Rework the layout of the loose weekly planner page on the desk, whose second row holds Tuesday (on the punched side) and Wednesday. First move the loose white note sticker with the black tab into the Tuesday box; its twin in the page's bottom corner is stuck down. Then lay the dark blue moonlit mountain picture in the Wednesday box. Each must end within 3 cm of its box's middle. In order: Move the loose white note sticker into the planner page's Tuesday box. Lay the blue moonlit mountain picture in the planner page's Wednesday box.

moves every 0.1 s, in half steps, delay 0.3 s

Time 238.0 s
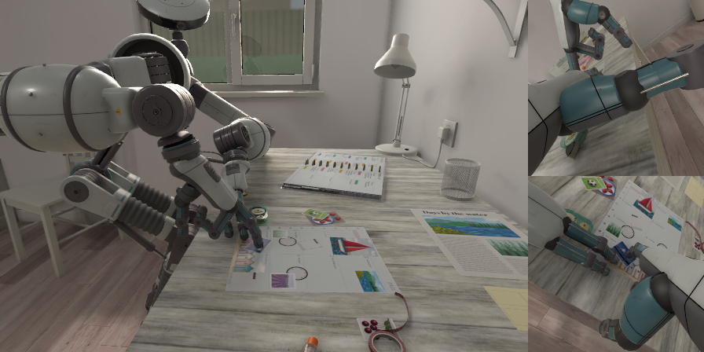C519 R467575382464593503593536492066t527525652i537673622m507550580e349511390 L482588417514596476491525596119t654499538i536332626m506323634e494561566

Rt500501500 Lm501501501
R501504498 L500504500m500501501
R503504497 L500506500
R510504491 Lm500501501
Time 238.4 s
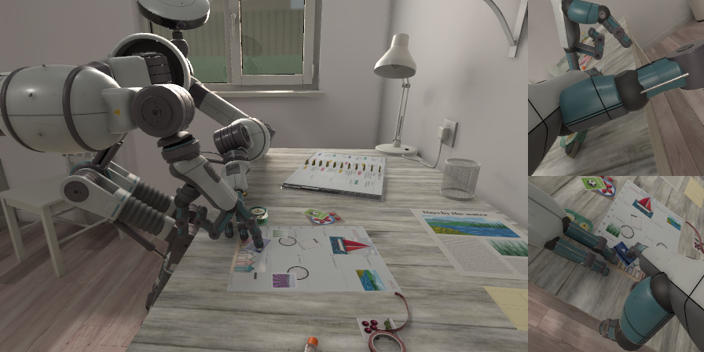C519 R467575382464593503593536492066t527525652i537673622m507550580e349512390 L482588417514596476491525596119t654499538i536332626m506322634e494561566

R517504486 Lm501501501
R525504478i499499501 Lm501501501
R529504474 Lm501501501
R535504470498500504500 Lm501501501
R537506466498498504500i498500501e549490474 Li501501501m501501501
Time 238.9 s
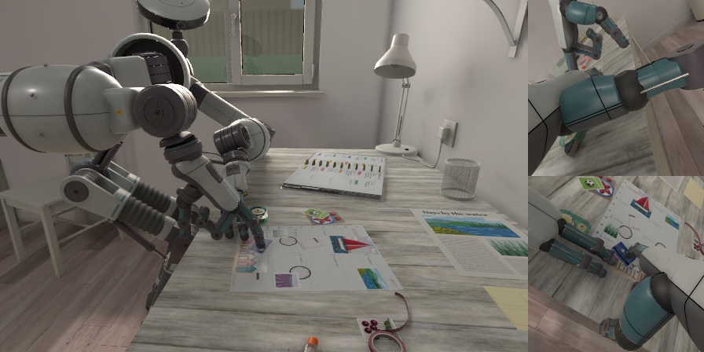C519 R469575380464593503593536493065t527526652i539672623m507550580e352512388 L482589417514596477491525596119t654499538i536332626m505320632e494561566

R538506464498492504500e549488474
R539506461500488504500e549490474
R541504457499486506500 Li501501501m501501501
R542506455499482506500i499500500
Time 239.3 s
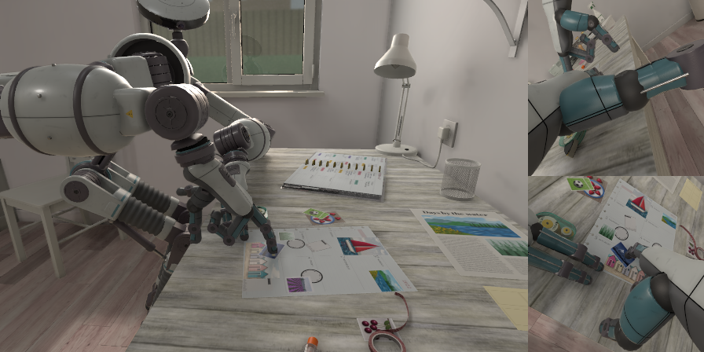C519 R476575375465593503593535494065t527526652i539672624m507550580e359511384 L482589417514596477491524597119t654499538i536332626m506320632e494561566

R543506453498480505500
R544506452498480504500 Lm501501501
R542506451498480504500
R540506450498480504500
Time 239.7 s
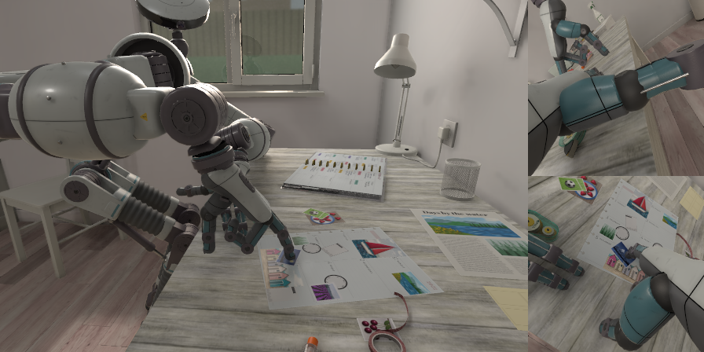C519 R484575366464593499593536505065t527526652i538672623m507550580e369511380 L482589417514596477491524597119t654499538i537332626m506320632e494561566

R539506447498480505500
R536506448498480505500e559488480
R529506454498484505500e550486485
R522506461498488504500i498499501 Li500500501
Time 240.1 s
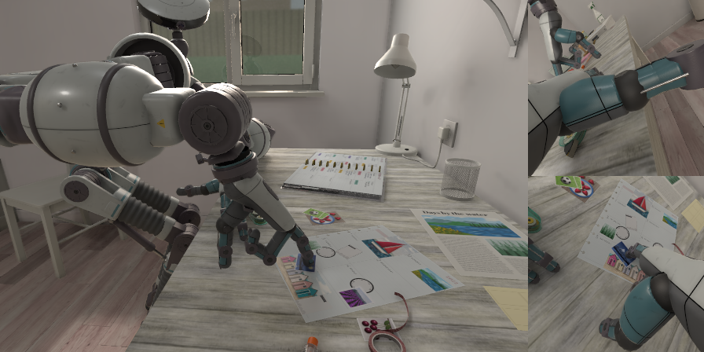C519 R493575356465594493592535519065t527526652i538673623m507550580e380511376 L482589417514596477491524597119t654499538i537332626m506320632e494561566

R514506473496492505500i498500501
R507504485 Li499500500
R501504494 Li500498498
Ri499500501 Li500498498
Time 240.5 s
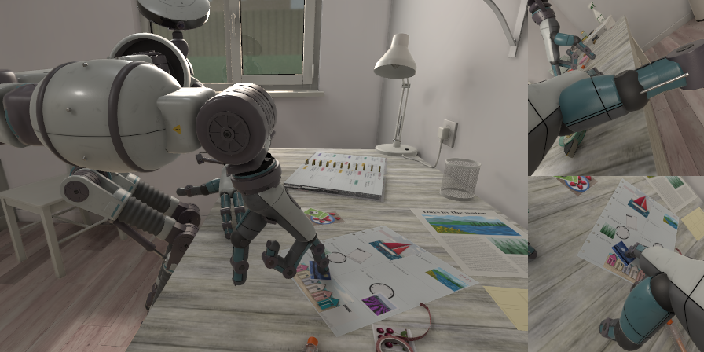C519 R498575348466594490589535529065t527526652i539673622m507550580e387510374 L482589417514596477491524597119t654499538i537331626m506320632e494561566

Ri499500500
Ri499500500
Ri499501499
Ri499500501
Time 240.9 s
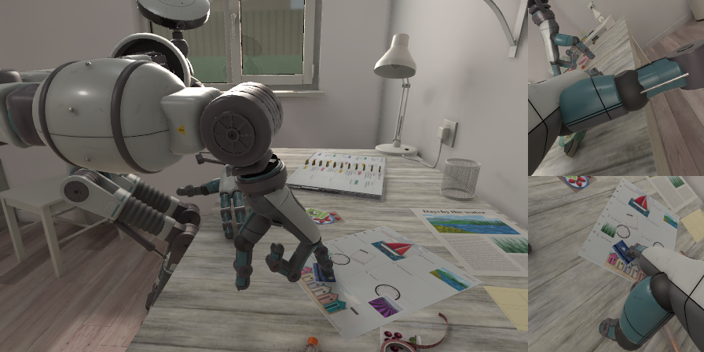C519 R499575347466593489589536529067t527526652i538675621m507550580e388510374 L482589417514596477491524597119t654499538i537329625m506320632e494561566

Ri499500501
Ri499500500
Ri500501499
L500500500t500500501i501497498m500500502
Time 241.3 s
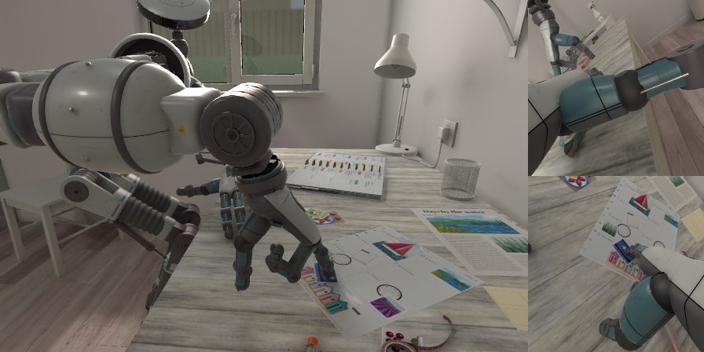C519 R499575347466593488589536529067t527526652i538677619m507550580e388510374 L482589417514596477491524597119t654499538i537329625m506320632e494561566

L500488500m500503504
Ri499500500 L501476498501502503500i500497498m500503505
Ri500500499 L503462493501502507500i500497497m500500501
L505460489500504509500i500497497m500494495
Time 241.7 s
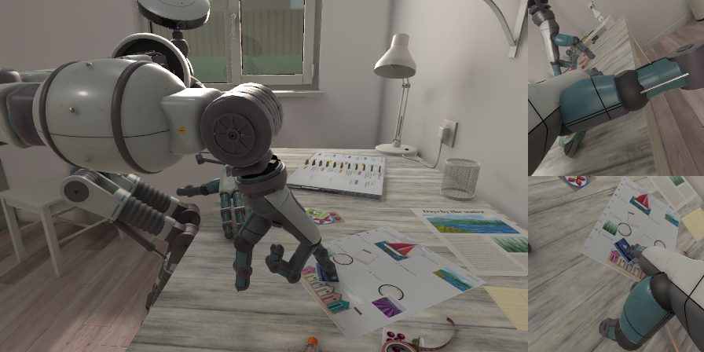C519 R499575347465593488589536529068t527526652i538679618m507550580e388510374 L482589417514596477491524597119t654499539i537327623m506319633e494561566

Ri500499502 L505470485500504511500m500491492
Ri500499501 L504486482499504513500m500492493
Ri499498502 L504494482498502510500m500495495
Ri500501499 L504498486498502505500
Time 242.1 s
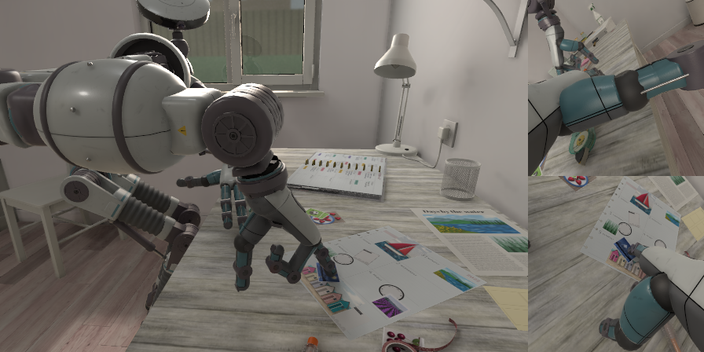C519 R499576347465593488588537529069t527526652i538680616m507550580e388510374 L482581416509597477492524597119t654499539i537323620m506318633e495557564

Ri500501499
L501502498499500502500
Ri500501499
hold
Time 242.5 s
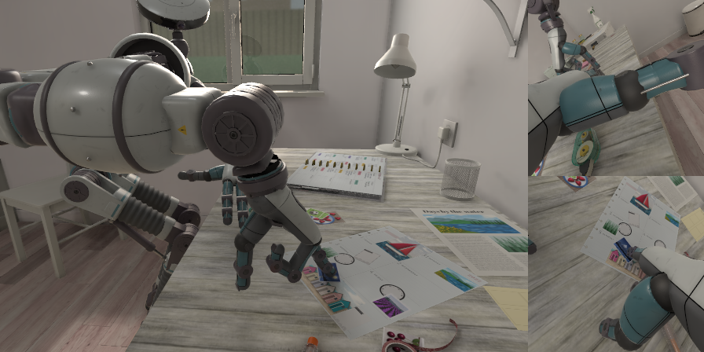C519 R499575347465593488589536529068t527526652i538679618m507550580e388510374 L483580413503597476492524597119t654499539i537323619m506311626e495557562

L500500500m500501501
Ri500501499 Lm500511511
hold
Lm500509508
Ri500501499 Lm500505504
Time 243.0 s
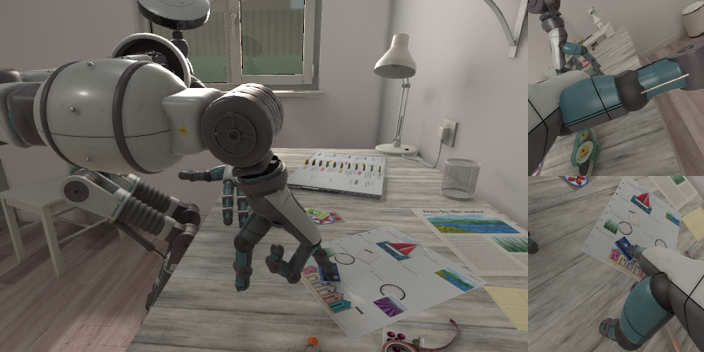C519 R499575347465593488588537529069t527526652i538680616m507550580e388510374 L483580412502597476492525597119t654499539i537323619m506312627e495557562

Lm500504503
Lm500504503
Ri500501499 Lm500503502
Lm500502501
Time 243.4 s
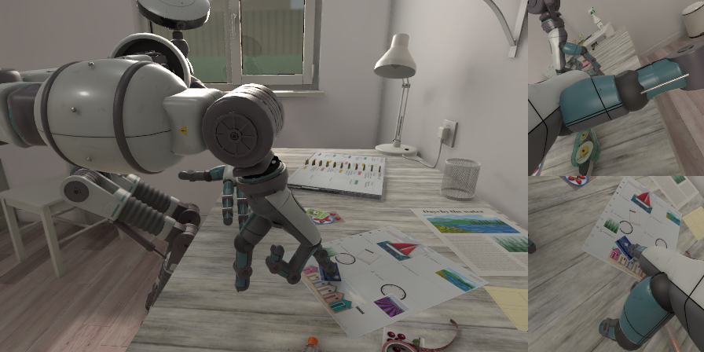C519 R499576347465593488588537529070t527526652i538682614m507550580e388510374 L483580412502597476492525597119t654499539i537323619m506324638e495557562

hold
Ri500499501
hold
Ri499498502
hold
R500502500
R500504500
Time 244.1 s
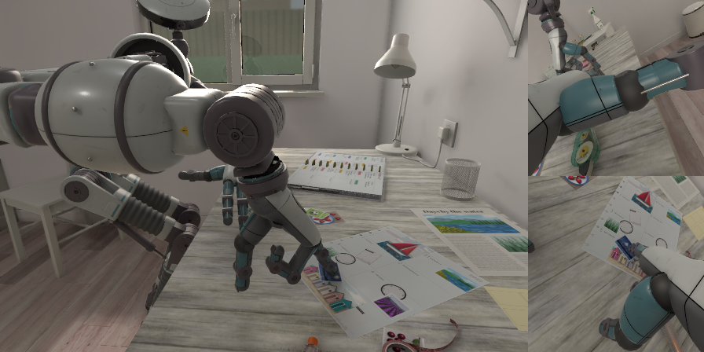C519 R499576347464593488588538529070t527526652i538682614m507550580e388510374 L483580412502597476492525597119t654499539i537323619m506328641e495557562

R499506502 L499500502
R494506504500502500500i500499501
R486506511499506502500 L498502504
R475504522501510503500 L498502505
R464502532501514503500i501499501 L497500507
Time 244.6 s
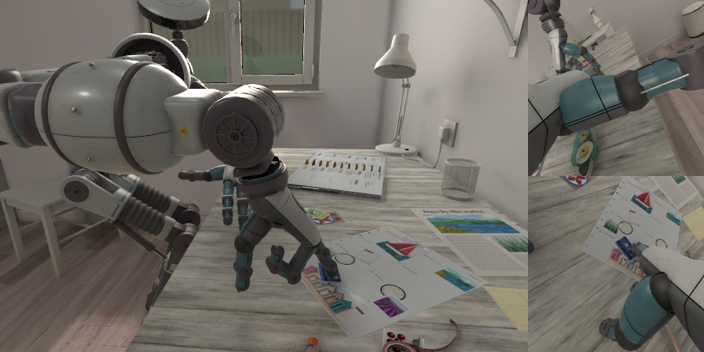C519 R499576347465593488588537529069t527526652i537681614m507550580e387510374 L483580413502597476492525597119t654499539i537323619m506328641e495557563

R455502537499516502500 L498498505
R453502542498518504500e444494517 L497500503
R452502544499518502500e446492518 L497500503e505494502
R454502545501520503500i500499501 L498500505e505494504
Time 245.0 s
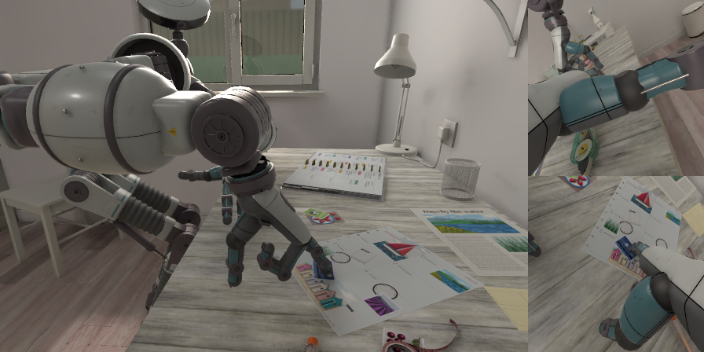C519 R494576352465593492591536522070t527526652i538682613m507550580e379511376 L482580414502597475492525597119t654499539i537323619m506328641e495557564

R453502542501520503500
R454502543501520503500 L499500502
R456502544501518503500
R456502544501518503500
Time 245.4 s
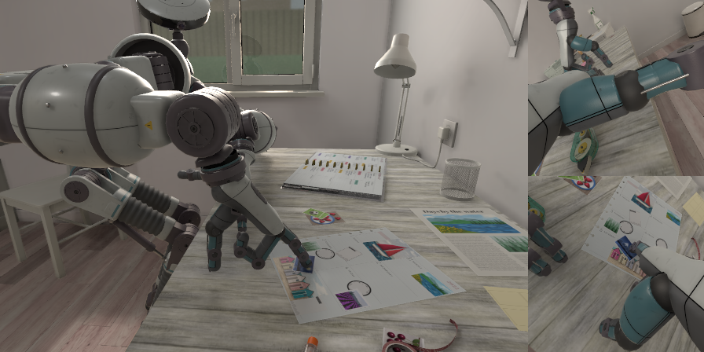C519 R484576361464593496593537509070t527526652i538682612m507550580e368510380 L482580415502597476492525597119t654499539i537323619m506328641e495557564

R456502544501518503500
R458502540501516503500i501499501
R460502537501512503500
R463502529e462490520
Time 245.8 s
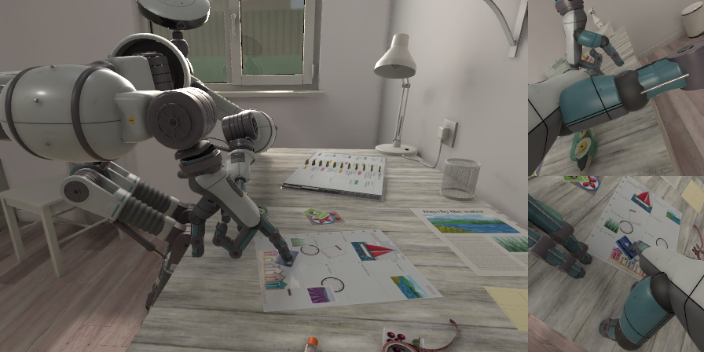C519 R475576370463593501593537497070t527526652i538683611m507550580e357511385 L482580415502597476492525597119t654499539i537323619m506328641e495557564

R465502524
R473500516501500503500i500499501
R483500510
hold
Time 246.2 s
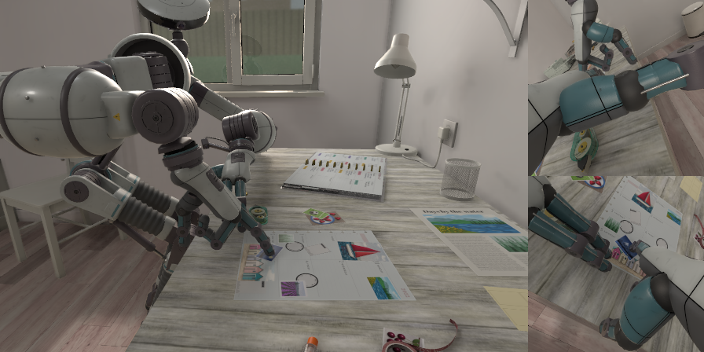C519 R467577377463593504593537490070t527526652i538683611m507550580e349510390 L482580415502597476492525597119t654499539i537323619m506328641e495557564

R497502501
hold
hold
hold
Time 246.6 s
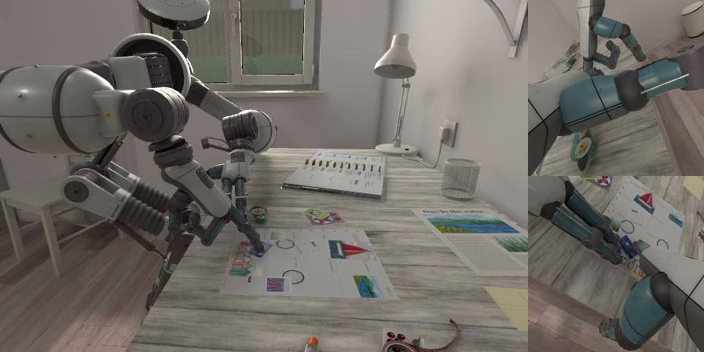C519 R464576379463593504592537490070t527526652i538683611m507550580e347510391 L482580415502597476492525597119t654499539i537323619m506328641e495557564

L501502498
L504506495
L508512492
L509518491
L505524494
L502526496
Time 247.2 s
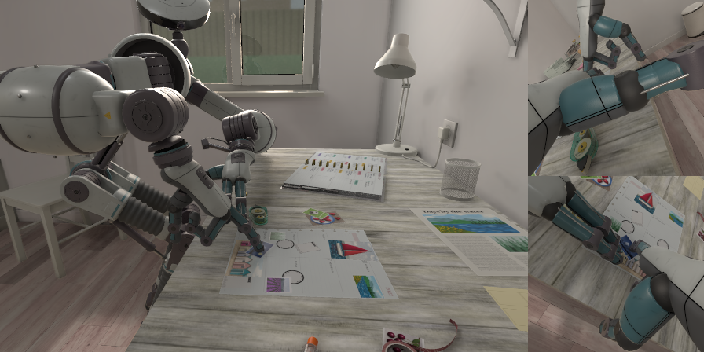C519 R464576379463593504592537490070t527526652i538683611m507550580e347510391 L482581414502597476492525597119t654499539i537323619m506328641e495557564

L500526500
L501522503
L500516504
L500514504
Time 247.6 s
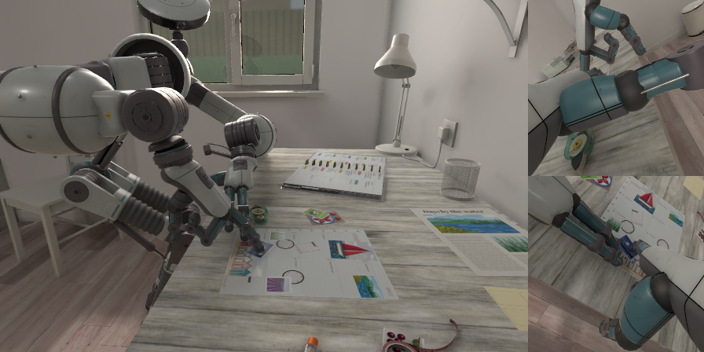C519 R464576379463593504592537490070t527526652i538683611m507550580e347510391 L483585413502597476492525597119t654499539i537323619m506328641e494559564

hold
hold
hold
hold
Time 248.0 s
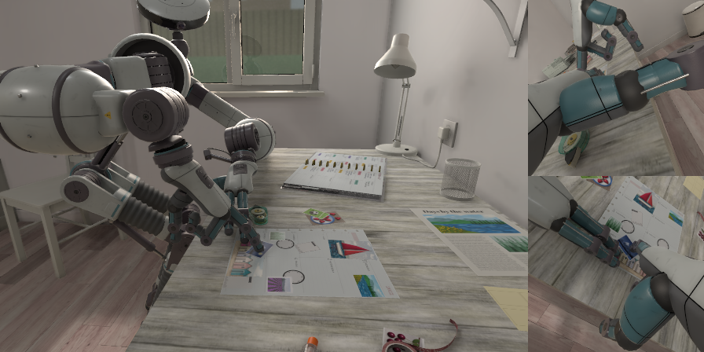C519 R464576379463593504592537490070t527526652i538683611m507550580e347510391 L483587414502596474492526596119t654499539i537323619m506323637e493561565

R503504497
R509504491
R516504483499498502500
R522504475499496502500
R527504468499494502500
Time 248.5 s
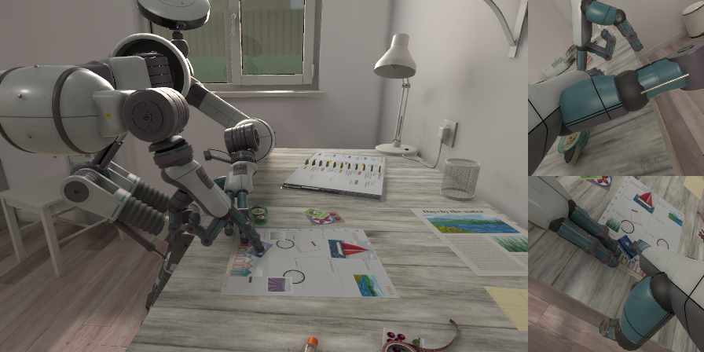C519 R464576378463593504592537490070t527526652i539682611m507550580e347510391 L483587414503596474492527596119t654499539i537323619m506323637e493561565

R531504466499494502500
R530504467499494502500
R522504475
R512504483501498503500
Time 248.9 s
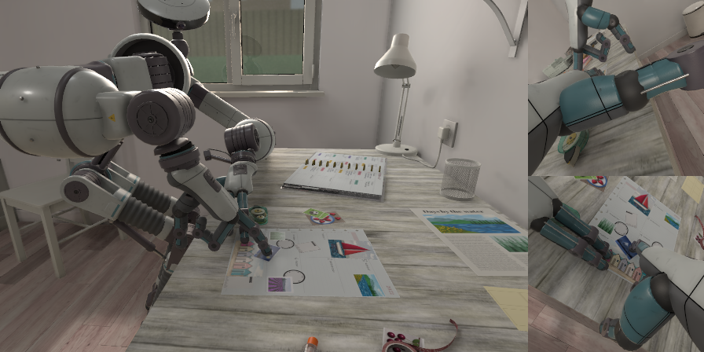C519 R469577373464593502593536494070t527526652i539682611m507550580e353511388 L483587414503596474492527596119t654499539i537323619m506323637e493561565

hold
R502502496498500504500
hold
hold
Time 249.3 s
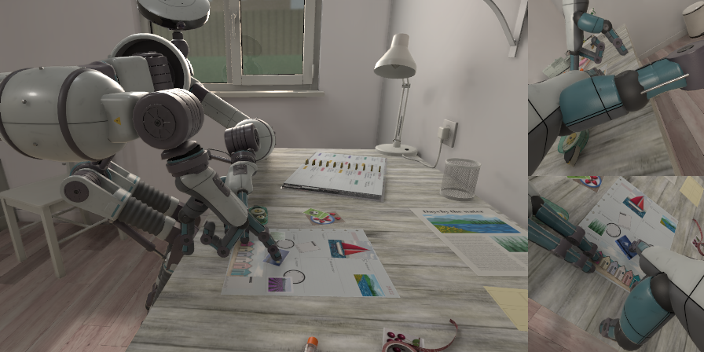C519 R472577369464593502593536497070t527526652i539682611m507550580e356511386 L483587414503596474492527596119t654499539i537323619m506323637e493561565

hold
R502504496501500503500
R508504492501498503500
R516504483501496503500
R525504474499492502500
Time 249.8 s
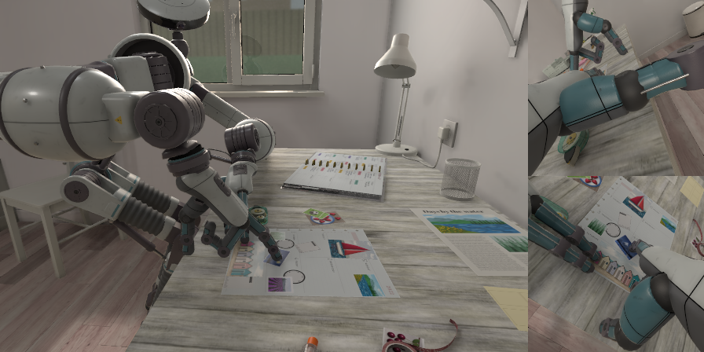C519 R472577369464593501593537497070t527526652i539682611m507550580e356511386 L483587414503596474492527596119t654499539i537323619m506323637e493561565

R533504465499486502500
R538502460498482504500
R541502457498480504500e555492474
R542504455499480502500e554492476
